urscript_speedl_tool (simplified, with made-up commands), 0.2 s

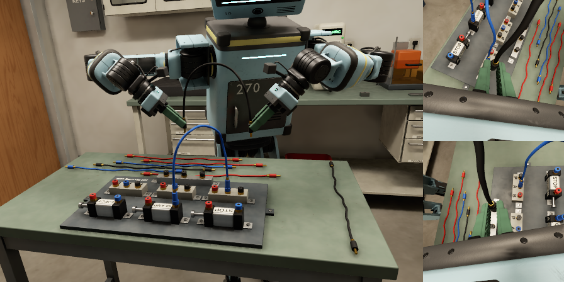R -103 245 862, 71 71 3, 5 0 -100, 12. L 102 243 782, -71 71 -2, -3 0 100, 12. Base. Camera 478, -2 34 94, 100 6 0

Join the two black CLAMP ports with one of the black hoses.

right: speedl(in_tool([-0.192, -0.083, 0.064, 0.00, 0.00, 0.00]), a=5)
right: rq_move(255)
left: speedl(in_tool([-0.053, -0.059, 0.194, 0.00, 0.00, 0.00]), a=5)
left: rq_move(255)
set_base([0.000, 0.000, 0.00])
